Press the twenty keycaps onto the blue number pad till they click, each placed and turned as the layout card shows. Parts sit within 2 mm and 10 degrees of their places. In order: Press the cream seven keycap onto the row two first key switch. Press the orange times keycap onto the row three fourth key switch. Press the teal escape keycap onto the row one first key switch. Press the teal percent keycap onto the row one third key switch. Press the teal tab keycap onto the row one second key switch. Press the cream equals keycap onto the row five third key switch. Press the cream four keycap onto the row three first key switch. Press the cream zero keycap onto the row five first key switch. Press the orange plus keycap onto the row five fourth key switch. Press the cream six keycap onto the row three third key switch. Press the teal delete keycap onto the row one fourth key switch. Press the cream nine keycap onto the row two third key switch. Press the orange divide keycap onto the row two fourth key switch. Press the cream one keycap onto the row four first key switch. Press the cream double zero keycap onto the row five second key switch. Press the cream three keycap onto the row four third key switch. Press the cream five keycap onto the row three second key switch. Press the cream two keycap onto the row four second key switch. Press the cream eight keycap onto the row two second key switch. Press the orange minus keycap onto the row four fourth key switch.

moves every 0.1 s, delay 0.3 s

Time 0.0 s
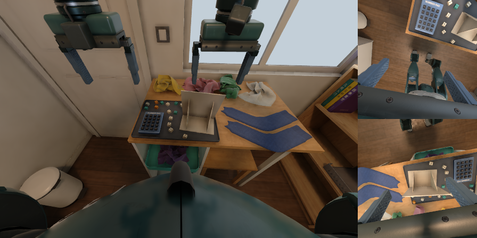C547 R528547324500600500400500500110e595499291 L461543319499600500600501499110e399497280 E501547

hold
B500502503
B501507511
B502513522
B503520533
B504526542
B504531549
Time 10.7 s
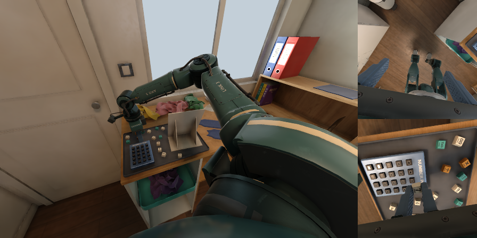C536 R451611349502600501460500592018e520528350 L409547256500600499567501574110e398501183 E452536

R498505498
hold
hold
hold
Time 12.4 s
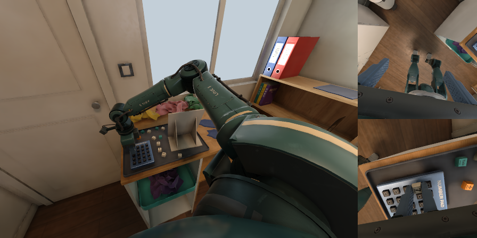C536 R448619344500600500464500593018e517532349 L409546256500600499567501574110e398501183 E452536

R501502500
R501501500500500499515
R500500500500500499512
R500500499
hold
R500498501
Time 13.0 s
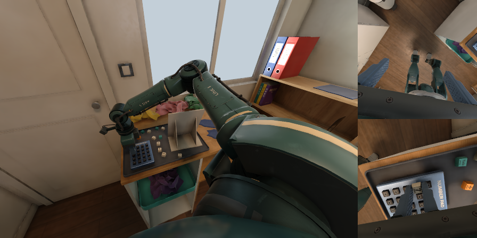C536 R449619344500600501464500593028e516532349 L409547256500600499567501574110e398501183 E452536

R499488504500498500500
R498478511500495501500
R493480531499487501500
R489489552499478499500
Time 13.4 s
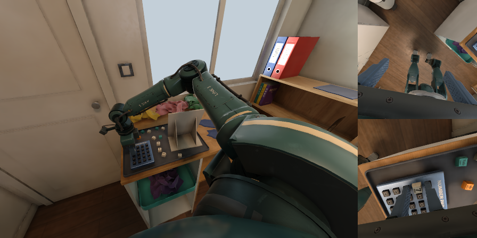C536 R448617344501600500462500593030e517532349 L409546256500600499567501574110e398501183 E452536

R486496564500473499500
R486500565500472500500
R489506555500476500500
R492511541501481500500
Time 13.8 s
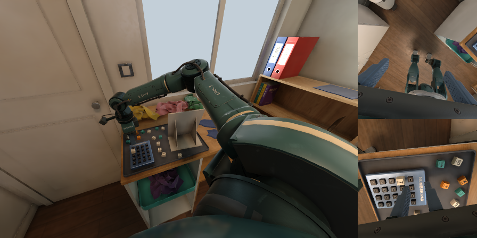C536 R444611363500600500438500579030e514534349 L409546256500600499567501574110e398501183 E452536

R495510523501489500500
R497506510
R499502503501499500500
hold
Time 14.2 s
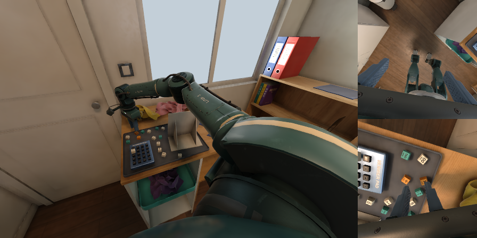C536 R441614381500600499420501560030e504543346 L409546256500600499567501574110e398501183 E452536

hold
R499510500500500501492
R499519500
R500521500
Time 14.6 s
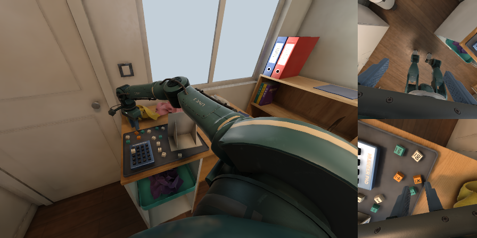C536 R440615382501600500419501558030e503544345 L409546256500600499567501574110e398501183 E452536

R500517500501501500500
R500510500
R500504500500500500500
R502501499
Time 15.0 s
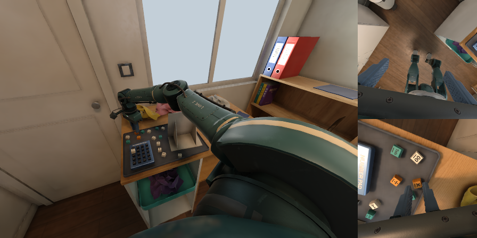C536 R440623382500600500419500559022e503548345 L409546256500600499567501574110e398501183 E452536

R504501497
R506500496
R505500496
R503502498
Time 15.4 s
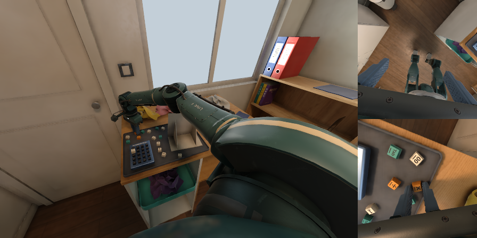C536 R440624382500600500419500559022e504548345 L409547256500600499567501574110e398501183 E452536

R501503499
R500503500
hold
hold
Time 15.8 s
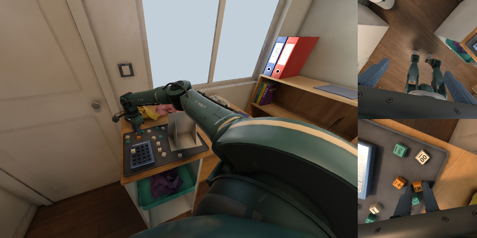C536 R442624380500600500419500559022e506547346 L409546256500600499567501574110e398501183 E452536

R500500500500500500494
hold
hold
hold
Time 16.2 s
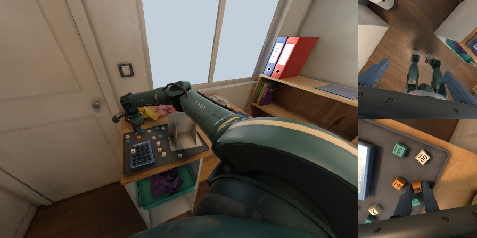C536 R442625380500600500419500559018e506548346 L409546256500600499567501574110e398501183 E452536

hold
R500499500500500500497
hold
R500500500
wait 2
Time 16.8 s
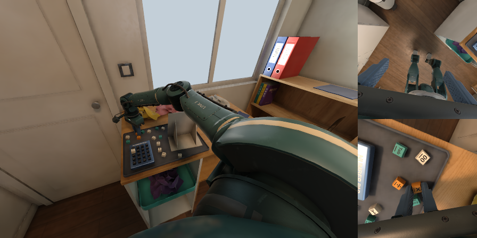C536 R442625380500600500419500559018e506548346 L409546256500600499567501574110e398501183 E452536

hold
R500486499e502489502
R502473496500501500500e509478503
R511467484500507500500
R521473469500514500500
R529483458500520500500
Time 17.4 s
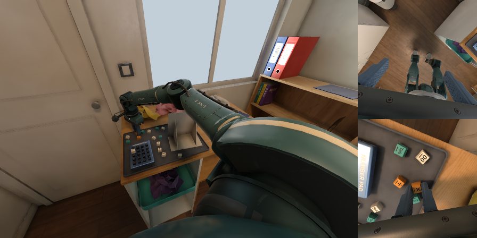C536 R443618379500600500420499560018e507543347 L409547256500600499567501574110e398501183 E452536

R533494451499523499500
R534500448499524499500
R533502450499523500500
R527506459499519500500
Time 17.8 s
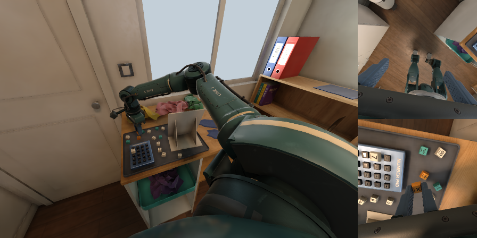C536 R453611364500600501438499578018e524532351 L409547256500600499567501574110e398501183 E452536

R520510470499513500500e516506502
R511509483499507499500e509508502
R505505493
R501501499500501500500
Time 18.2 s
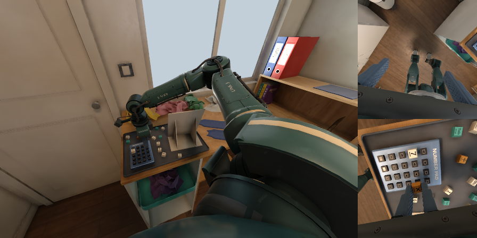C536 R465613346500600501461499592018e535531352 L409547256500600499567501574110e398501183 E452536

hold
hold
R499504500
R499507500
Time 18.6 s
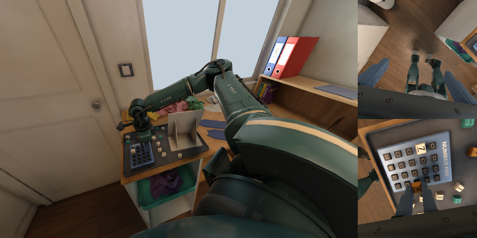C536 R466615345500600500463500593018e536532352 L409547256500600499567501574110e398501183 E452536

R500508500
R500506500
R500504500
R500503500500500500492
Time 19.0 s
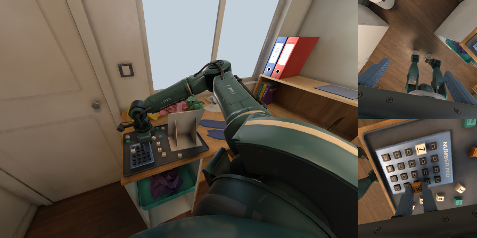C536 R466617345500600500463500593018e535533352 L409547256500600499567501574110e398501183 E452536

R500504500
R500505500
R500505500
R500505500
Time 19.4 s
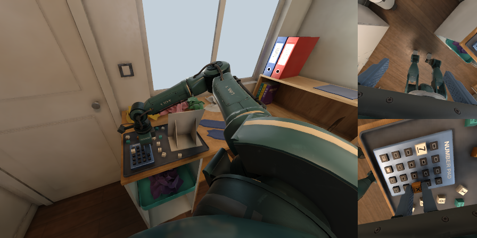C536 R466619345500600500463500593018e535534353 L409547256500600499567501574110e398501183 E452536

hold
hold
R500503500
R500501500500500500514
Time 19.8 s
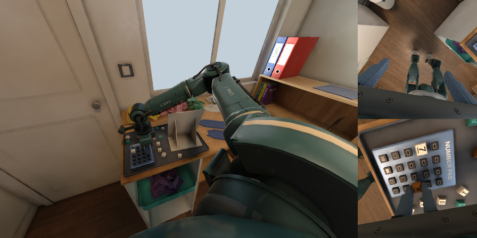C536 R466619345500600500463500593018e535534353 L409547256500600499567501574110e397501183 E452536

R500500500500500500512
hold
hold
R500498500
R499489502500499500500
